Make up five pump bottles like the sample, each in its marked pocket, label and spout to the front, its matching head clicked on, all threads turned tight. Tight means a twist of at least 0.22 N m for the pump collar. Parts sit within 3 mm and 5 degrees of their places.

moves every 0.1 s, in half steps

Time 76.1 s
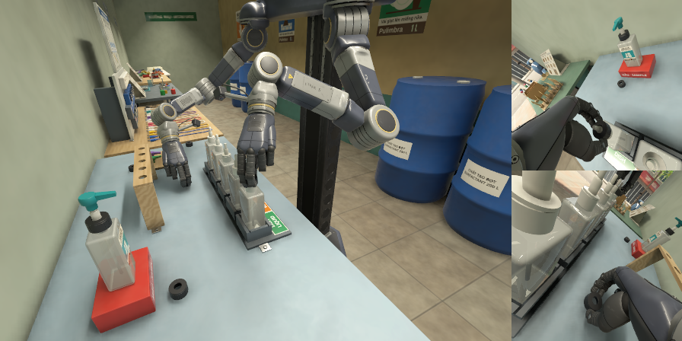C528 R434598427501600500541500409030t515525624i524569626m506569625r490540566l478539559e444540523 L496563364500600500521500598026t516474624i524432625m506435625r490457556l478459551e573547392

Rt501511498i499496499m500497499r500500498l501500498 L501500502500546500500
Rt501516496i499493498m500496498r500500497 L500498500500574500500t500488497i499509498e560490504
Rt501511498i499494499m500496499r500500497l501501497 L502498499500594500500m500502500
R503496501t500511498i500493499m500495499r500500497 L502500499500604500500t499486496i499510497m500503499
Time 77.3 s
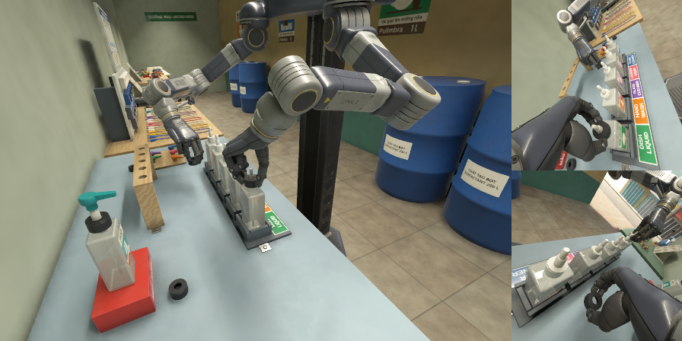C528 R446576426500600500580500440027t515527624i524569625m506568625r490541557l478541552e436529515 L495564363501600500575500434025t516474624i523432625m506435625r490457556l478459551e579527377

R556404499499432498500l500501499e480442435 L499498504500606500500t500486496i499510497m501503499
R558408499501430497500 L499498504500606500500t500485496i499511497
R558418499502430499500r500501499 L499498504500602500500t500484495e407440478
R558438499500430500500 L499498504500584500500m500504499e426436483
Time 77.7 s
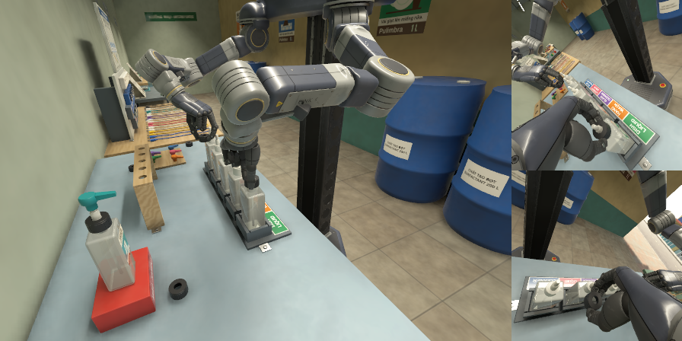C528 R458556426500600500599500487027t515527624i523569625m506568625r490542556l478542551e433517501 L495564364500600500506500400025t515474624i524432625m507434625r490457556l478459551e560516370

R555458502500434500500 L501498504500560500500t500488497i499508498m500503499e448444489
R542478502500450500500 L503498503498536501500t500496500i499503500m500501500
R530492501500468500500 L501498502498516501500t500501500i500499500m500499500
R515498502502484499500 Lt500502500i500498500m500498500
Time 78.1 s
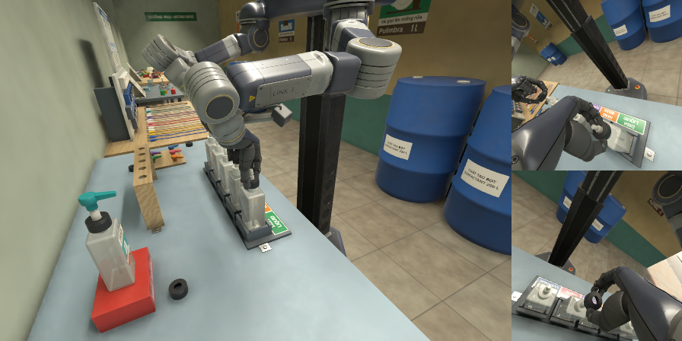C528 R468551425500600499597500526027t515527624i523569625m506568625r490543556l478542551e436512489 L495564364500600500475500403027t515475625i524431626m506434625r490457556l478459551e553509369

L501498504500502500500t500503500i500497500m500497500
L501498504t500504500i500496500m500496500
Lt500505500i500496500m500494500r500502504l500500503
Lm500495500r500501503l500501503
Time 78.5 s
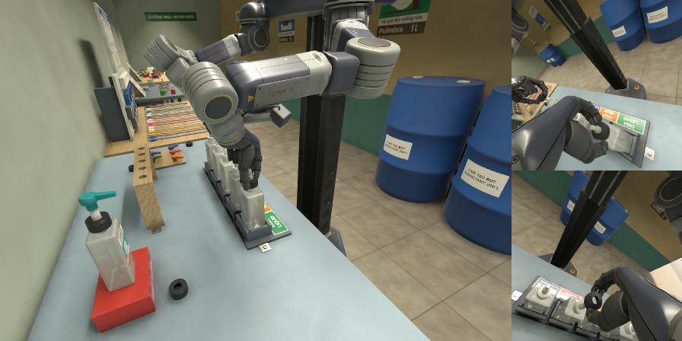C528 R468551425500600500596500528027t515527624i523569625m506568625r490543556l478542551e437512488 L495564364500600500474500403036t515479624i524427625m506429625r490457557l478459551e553509369

Lt500502500r500502507l501502506
R499502504 L501500504500488500500r500501504l500501503
R495508504 L501500502500466500500m500499500r500500504l500500502
R495518504 L503498501500438500500r500500502l500500502e550516499
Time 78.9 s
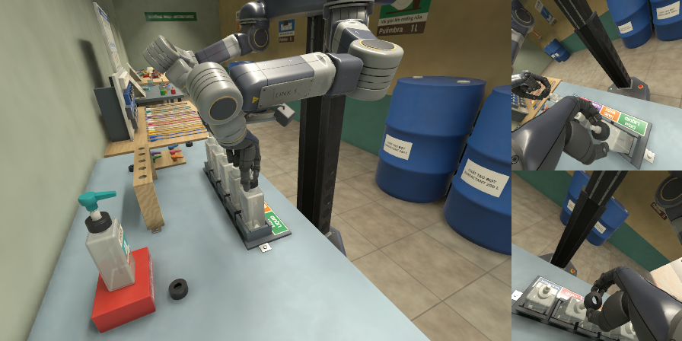C528 R467552426500600500596500528027t515527624i523569625m506568625r490543556l478542551e437512489 L495564364500600500486500401041t515481624i524426625m506426625r490459563l478460556e556510369

R499528503 L503498501498412501500r500500502
R501534504 L503498501498398501500r500500502e595532510
R501538504 L504498501500392500500l501500501
R499534503 L503498503500392500500r500501501l501500501e599534528
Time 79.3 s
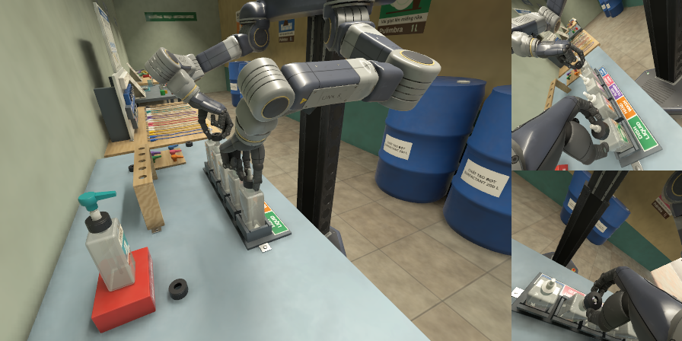C528 R467559426500600500596500528027t515527624i523569625m506568625r490543556l478542551e438515489 L495564363501600500555499416041t515481624i524426625m506425625r490459565l478460558e575516371

R501526502 L501498504501392502500
R501516504 L501498504499394503500
R501510504 L501498504498398501500e565518534
R499506503498510501500 L502498506500404500500e542530535
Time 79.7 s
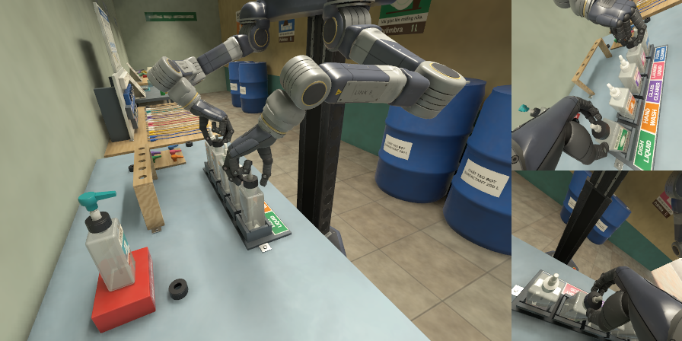C528 R467563426500600500596500528027t515527624i523569625m506568625r490543556l478542551e438517490 L496564364501600500598499480041t515481624i524426625m506425625r490460566l479460559e593522379

R499502503498530501500e489508526 L501498504501406502500
R499500504500552500500 L499498503499404503500e503538524
R497500505500578500500 L499498504498404501500
R497500505500596500500 L499498504499402498500
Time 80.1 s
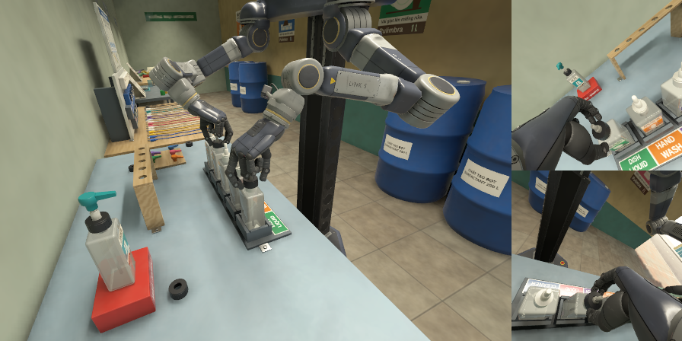C528 R467564426500600500600500490027t515527624i524569625m507568625r490543556l478542551e436521500 L496564364500600500587500549041t515481624i524426625m506425625r490460566l479460559e595531385

R500500506500604500500e496538594 L499498503499398498500
R500500506498606501500 L499498503500400500500
R502500506498606501500 L501500502499418498500e426510483
R501500504500604500500 L503502501499442498500t500495500i500505500m500505500
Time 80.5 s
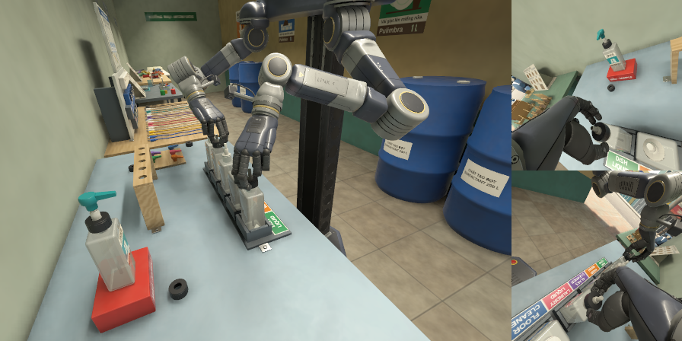C528 R467564426500600500564500423027t515527624i524569625m507568625r490543556l478542551e436529518 L495564364499600501536500593041t515481624i524426625m506425625r490460566l479460559e581536384

R503502503500600500500 L503500501499466498500
R503502503500598500500 L503500501499486498500t500495500i500506500m500505500
R503500503500602500500 L501500502499500498500t500499500i500501500m500501500e496492493
R503500501501606502500 L501500502499510498500t500495499i499503499m500502499
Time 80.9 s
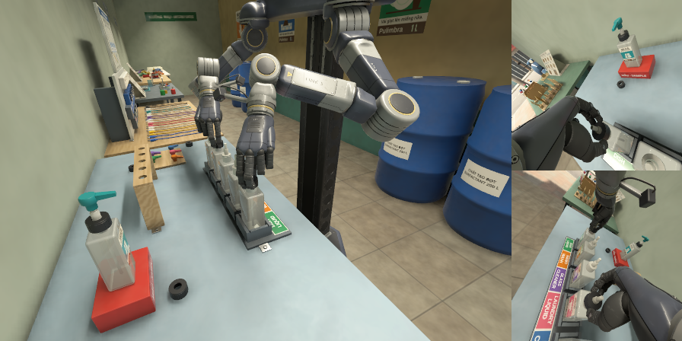C528 R467564427501600500494500400027t515527624i524569625m507568625r490543556l478542551e441537522 L495564364500600500522500598031t515477624i524431626m506431625r490460566l479460559e576536382

R504500501501606502500 L501500502499528498500t501489498i499506499m500505499r500500497l500500498
R504500501501606502500t503515496m499493498e536524413 L503500501500550500500t502483496i499509498m500507498
R504500501502608499500 L503500501502578499500t501484496r500500497l501500497
R504500501503600501500 L503500501502592499500t501484496i499510498m500507498r500500497e576468503
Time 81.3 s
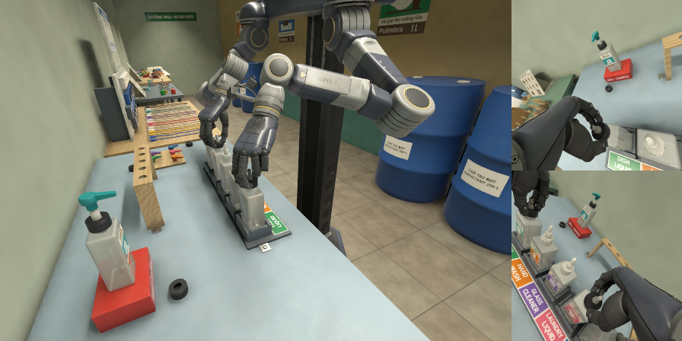C528 R468564426501600499424500434027t515527624i523569625m506568625r490543556l478542551e449543506 L495564364501600500555499583027t516474624i524432625m506433624r490460563l479460557e586534383

R504500501503570501500 L501498502501580502500t500485496l501499498
R501500502503542501500 L501498502501562502500t500486497i499509498m499506499r500500497l500499498
R504498499500526500500e482462464 L499500504501552502500t500488497i499507498m499504499l500500498
R503500501500522500500t502511497i500494498m500496498e439412460 L499500504500554500500t499490498i499506499m500503499r500499497l500500498
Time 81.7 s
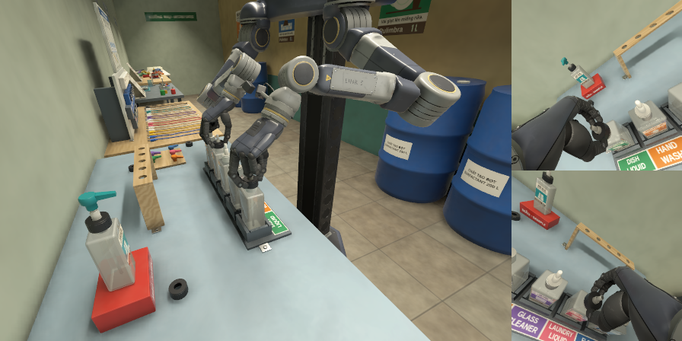C528 R469564426500600499405500468027t515527624i523569625m506568625r490543556l478542551e452540495 L495564364500600500589500546026t516474624i524432625m506434625r490460560l479460554e595528383

R497502505502518499500t501503500i500498500m500499500e451424469 L501500504500570500500t499492498i499505499m500502499l500499498
R495500506t500499500i500501500m500501500 L503500501500584500500t499494498i500504499m500501499
R499498504502484499500t500498500i499502500m500502500 L503500501500592500500t499495499i500504499m500501500r500498499
R499500504500458500500t500497500i500504500m500503500 L501500502500598500500t499494499m500502500
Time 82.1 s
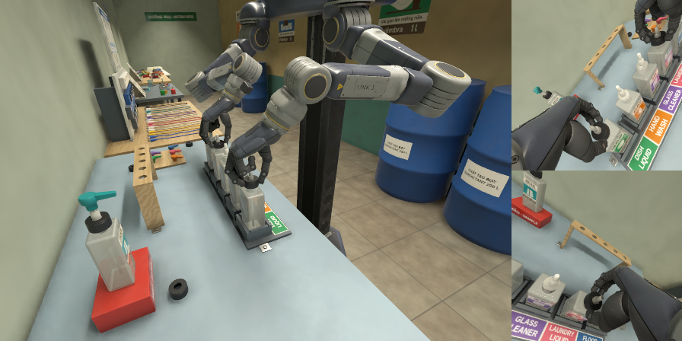C528 R468564426500600500404500471030t515524624i524570625m506569625r490543556l478542551e445531492 L496564364501600500599499489027t515475624i524432625m506433625r490459558l478459552e594522379

R499500503500428500500t500495500i500505500m500504500e457480564 L499500504502602499500t499490498i499506498m500504499
R497498503500404500500t500495500m500504500r500498503l500500503 L499500504502606499500t500489497i499507498
R499498504500394500500i500501500r500498506l501498505e449464604 L499500504500608500500t500490498r500499499l500500499
R501498504499390498500r500499504l501497504 L501498504500608500500i499506499
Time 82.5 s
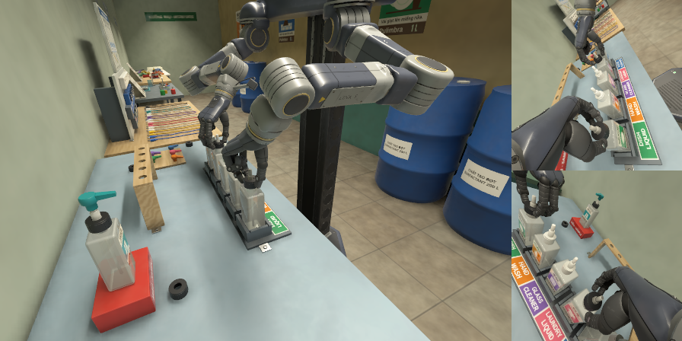C528 R468564426500600501442501419040t515520624i524575625m506574625r490541559l478541554e435525509 L495564364501600500563500422026t515474624i524432625m506433625r490457557l478459552e578517372

R501498502497394499500r500500502l501498504e466454586 L501498504500604500500t500489498i499507499m500505499e399462477
R499498503497402499500m501501500r500500502l500500503e470440559 L501500502500598500500
R499496503497410499500l500500503e475434533 L501498502500582500500t500490498i499506499m500504499
R499496498497418499500r500500502 L501498502500560500500t499492498i499505499m501503499
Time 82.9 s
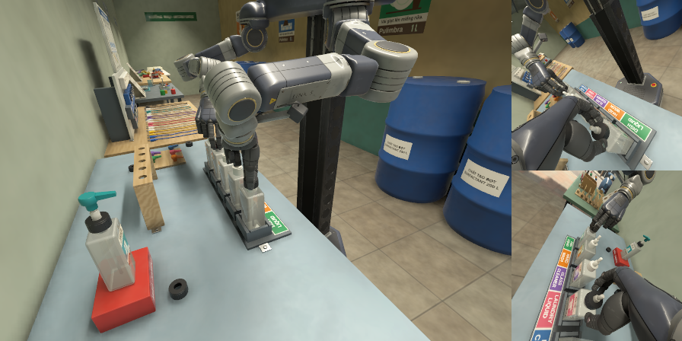C528 R468564427500600501512501401041t515519624i524574625m506575625r490541563l478540558e428513522 L495564364500600500496500400026t515474624i524433626m506433625r490457556l478459551e559510369

R499496498497422499500r500500502 L503498501500542500500t500495499i499503499m500502499
R502496499497422499500r500500502l500500501 L503500501500524500500t500499500i500501500m500501500
R502496499499420498500r500500502 L503500503500510500500t500501500i500499500m500499500
R502498499499410498500 L503498503497504499500t500502500i500498500m500497500
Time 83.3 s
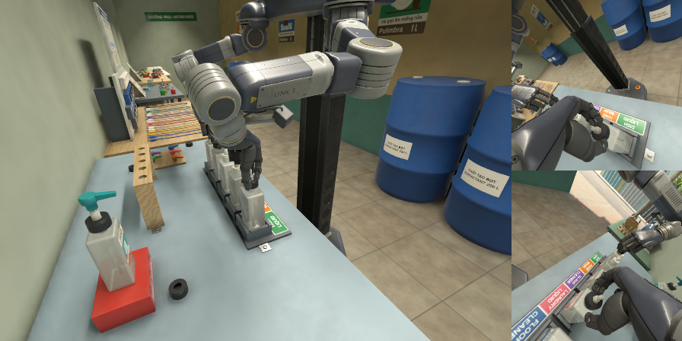C528 R467564426500600500565501424041t515519624i524574625m507575625r490541565l478539559e428511518 L495564364500600501476501403029t515476625i524432626m506433625r490457556l478459551e554509369

R503500501499398498500 Lt500503500i500496500m500496500
R504500501500392500500e517494407 L501500502500500500500t500505500i500494500m500494500r500501501l500501501
R504498501498392501500 Lr500500503l501502503
R503496501498408501500e524478409 Lt500502500r500501504l501502505
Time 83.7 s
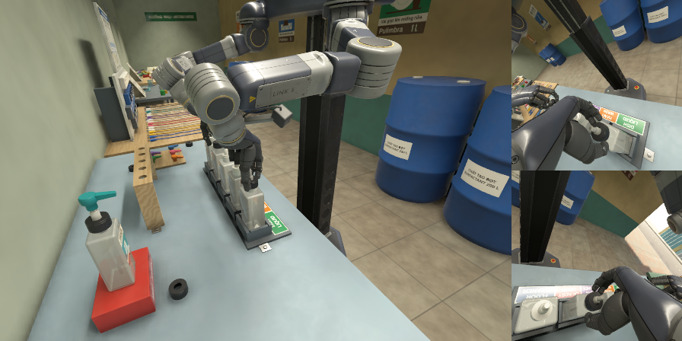C528 R468564426500600500600500492041t515519624i524574625m507575625r490541566l478539560e431511500 L495564364500600500475500403039t515480625i524426626m506426625r490457558l478460552e554509369

R503498501500432500500t500503500i500497500m500498500
R501498502501458502500t500505500i500495500m500495500 Lr500503504
R501500504501480502500t500505500i500495500 Lr500502504l500500502
R499500504500492500500t500504500i500496500m500495500 Lr500501504
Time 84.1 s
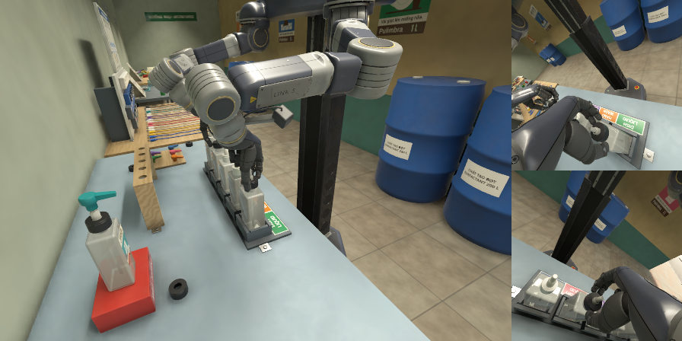C528 R468564426500600500596500527032t515523624i524570626m507571625r490541566l478539560e435509490 L495564364500600500475500403040t515481624i524425626m506426625r490460563l479461557e554509369

R499500504500498500500m500499500 Ll500500502
Rt501508498i500496499m499497499r500500499l501500498 L501498502r500500502
R501500502t501515496i499493498m499494498r500500497 Ll500500502
R501500502500502500500t501516496i499492498l501500497
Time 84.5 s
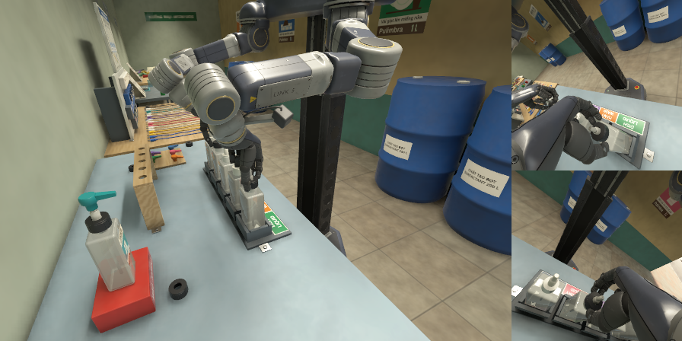C528 R468564426501600500596499528028t515526624i524569625m506569625r490541564l479539558e435509490 L495564364500600500475500403040t515481624i524425626m506426625r490460566l478461559e554509369

R501498502500520500500t501516496i499490498m500493498r500500497 L501498504500482500500
R501498502500542500500m500493498r500500497l501500498e485506538 L501498504500458500500
R501500504500570500500l500500498 L501500504500430500500e556518499
R501500504501596502500t502514497i499492498m500494498r500500497l500500498 L501498504498408501500
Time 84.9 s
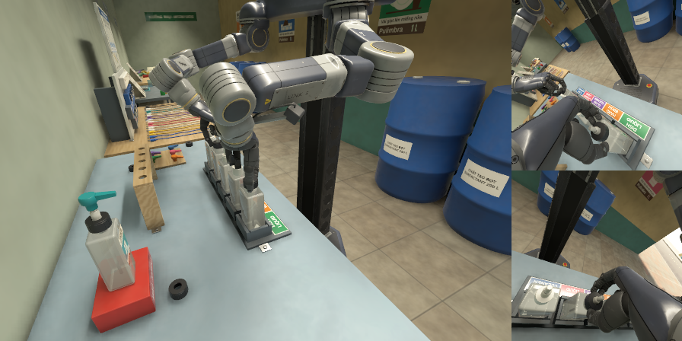C528 R468564426500600500600500498027t514526624i524568625m506568625r490540561l479539555e432510498 L495564364500600500505500400040t515481625i524425626m506426625r490460566l478461560e561511369

R499500504498608501500t502512497i499493498m500495498l500500498e476512599 L501498504498396501500
R499500504498608501500t502511498r500501497l500501498 L501498502501392502500
R501500502500600500500t503510498i499494499m500496499l500501498 L501498502501398502500e591530528
R501500502499590498500l500501498 L499498503500406500500
